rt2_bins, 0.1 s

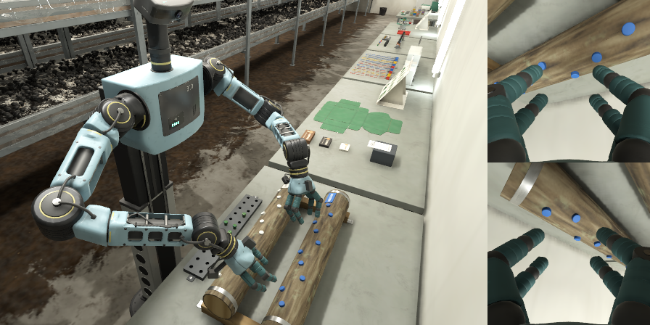R 534 -235 199, 56 35 -75, -68 71 -18, 54, tips 18 -33 131, 19 37 132, -19 33 131, -19 -33 131. L 559 37 198, 37 -26 -89, 52 85 -3, 52, tips 19 33 131, 19 -35 131, -19 -33 131, -19 33 131. Base. Camera 719 -733 898, -38 74 -55, 88 47 3

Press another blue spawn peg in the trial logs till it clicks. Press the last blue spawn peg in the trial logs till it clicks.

0 112 132 129 128 133 127 139 128 128 128 128 128 128 128 128 128 128 128 128 111 134 129 128 128 124 141 128 128 128 128 128 128 128 128 128 128 128 128 128 128 128
